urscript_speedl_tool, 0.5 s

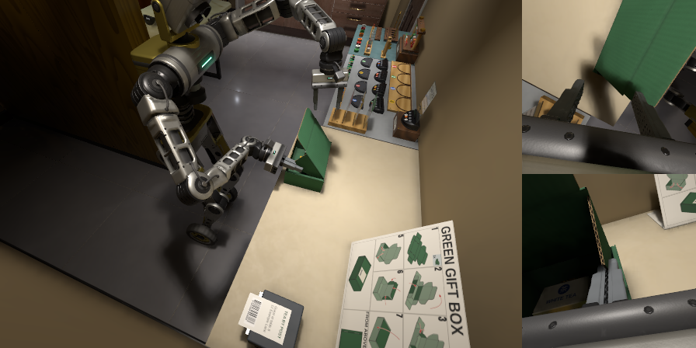R 154 660 562, 92 18 -35, -36 4 -93, 2. L 243 497 715, 12 98 -14, -98 14 11, 66. Base. Camera 1574, 1 78 63, 100 -2 0

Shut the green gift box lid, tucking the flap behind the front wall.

speedl(in_tool([0.000, 0.000, 0.000, 0.00, 0.00, 0.00]), a=5) # right
rq_move(255) # right
speedl(in_tool([0.090, 0.061, 0.057, -0.21, -0.21, 0.37]), a=5) # left
rq_move(111) # left
set_base([0.000, 0.000, 0.000])
